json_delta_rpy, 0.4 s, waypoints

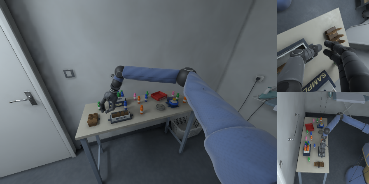R 825 21 115, 1 46 -89, 50 77 40, 3, tips 0 -14 177, 15 13 178, -15 12 178. Base. Head -19 26. Camera 144 -35 596, 85 -29 -44, -33 -94 0

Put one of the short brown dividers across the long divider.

{"arm": {"position": {"x": -0.1, "y": 59.9, "z": 0.3}, "rotation": {"roll": -3.4, "pitch": -11.7, "yaw": 29.4}, "grip": 0.03, "thumb": {"thumb_x": 0.0, "thumb_y": -0.4, "thumb_z": 0.1}, "index": {"index_x": 0.0, "index_y": 0.4, "index_z": 0.2}, "middle": {"middle_x": 0.0, "middle_y": 0.1, "middle_z": 0.1}}}
